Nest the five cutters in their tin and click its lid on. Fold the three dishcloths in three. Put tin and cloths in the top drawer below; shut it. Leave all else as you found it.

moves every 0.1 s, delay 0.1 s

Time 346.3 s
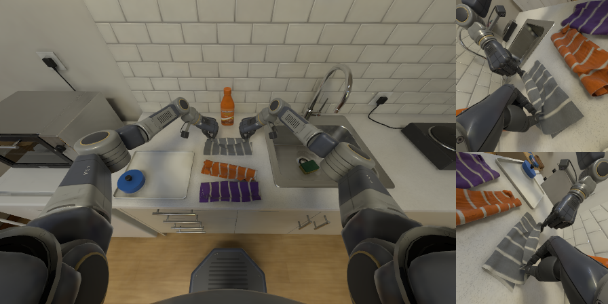C551 R522641389500597525400500500000t515541625i516556627m507545563r490543556l478542551e580584309 L478641390500597524400500500000t514461625i516447626m506455562r490457556l478458551e420575312 E500552

R500504486 L499505487
R500505486 L500504487
R500504486 L500504487
R500503486 L500504487
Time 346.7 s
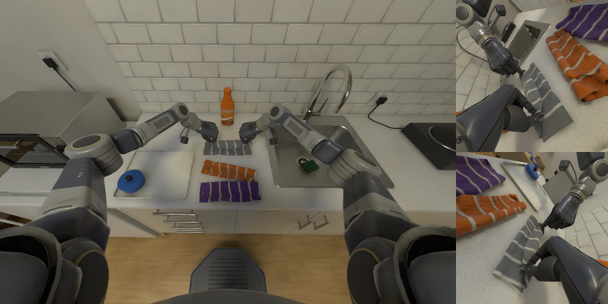C551 R522643383500597525400500500000t515541625i516556627m507545563r490543556l478542551e584587306 L478643384500597525400500500000t514461625i516447626m506455562r490457556l478458551e415576310 E500552

R500504487 L500504488499500500500
R500505490499500500500 L500505491
R500508494497500500500 L500508496498500500500
R499511498496500500500 L500511499497500500500
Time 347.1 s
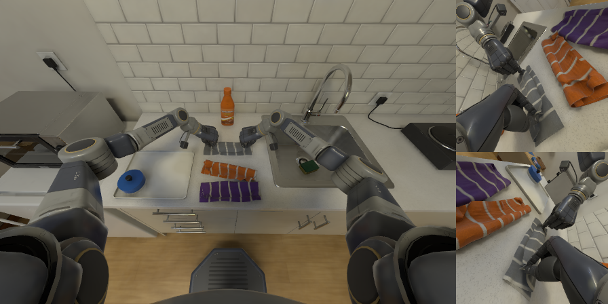C551 R522645378500597525400500500000t515541625i516556627m507545563r490543556l478542551e587590303 L478646380500597524400500500000t514461625i516447626m506455562r490457556l478458551e412577308 E500552

R499509500 L500509500497500500500e510502505
R500505500498500500500 L500505500
R500502499 L500501499
hold
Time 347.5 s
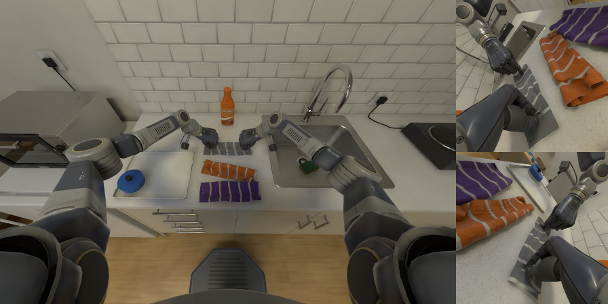C551 R522649378500598520400500500000t515541625i516556627m507545563r490543556l478542551e585591303 L478650380500598520400500500000t514461625i516447626m506455562r490457556l478458551e415578309 E500552

hold
hold
R502499499t501513496 L499500499i502513496m500500501
R503499498t501506498i502491497m500500502r500499502l500499501 L498500498t501495498i501506498m500500502r500501502l500501501
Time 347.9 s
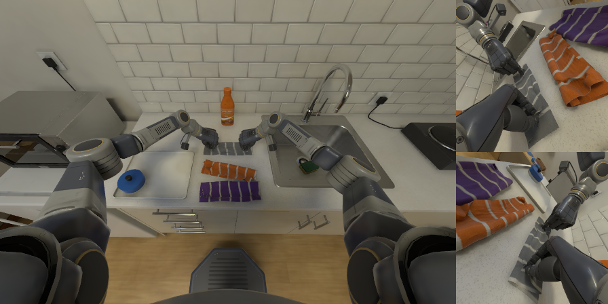C551 R522650378500598520400500500000t515541625i516556627m507545563r490543556l478542551e585591304 L478650380500598520400500500000t514461625i516447626m506455562r490457556l478458551e415578309 E500552

R503499498t500491500i500505499m500499507r500499503l501498505 L497499497t501508499i500492500m500502507r500501503l501502505
R503500497t500481499i499516499m500500507r500498508l501498507 L496499497t501516499i499482499m500501507r500502508l501503506
R503500497t500480499i499517499m500499506r500498507l501499506 L496499498t501517499i499479499r500502507l501501506
R503499498t500487499m500500503 L497499498t500511500i499487500m500500502l500500504
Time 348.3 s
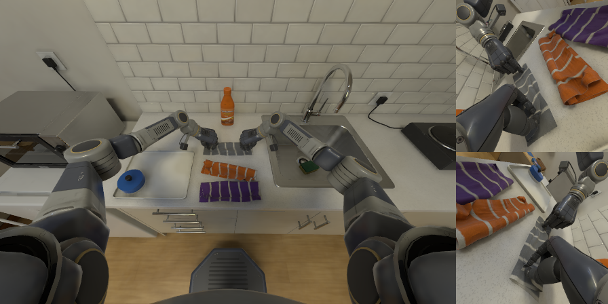C551 R523650378500598520400500500000t515538625i516557626m507544567r490542559l478540554e585591303 L477650380500598520400500500000t515464624i516444626m506457567r490458559l479460554e414578308 E500552

R503499498i500504500m500500502r500499503l500500502e501497501 L498499498m500500502r500500502l500500503
R503499498m500500503e501497500 L498499498m500500504r500500502
R503499498e500499500 L497500497i500501500
R503500497 L497500497
